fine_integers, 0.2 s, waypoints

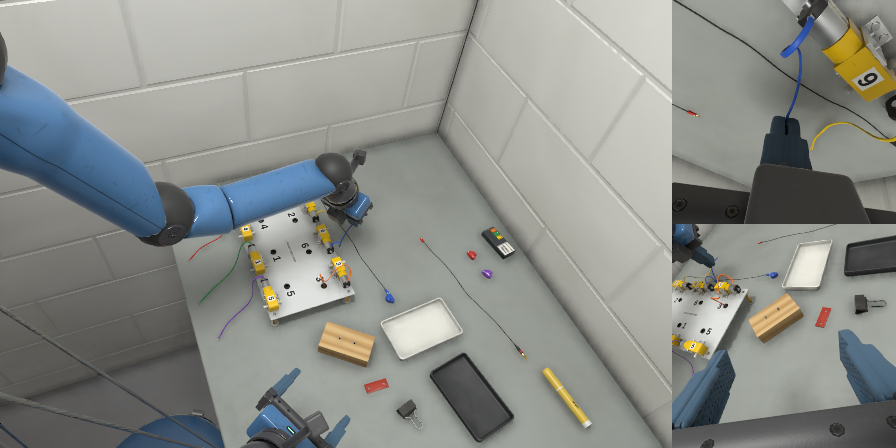R 375 -49 163, 67 50 -55, 47 -86 -20, 94. L 618 330 66, 37 13 -92, -51 85 -8, 1. Base. Camera 238 -298 983, 29 54 -79, 92 -38 8
37518,-4938,16284,-24082,-4775,-12020,9400,61760,32955,6593,-7531,26279,362,64,0,0,0

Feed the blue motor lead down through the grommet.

37532,-4937,16280,-24085,-4774,-12019,9400,61215,33090,8893,-9450,26123,-640,45,4,-22,1
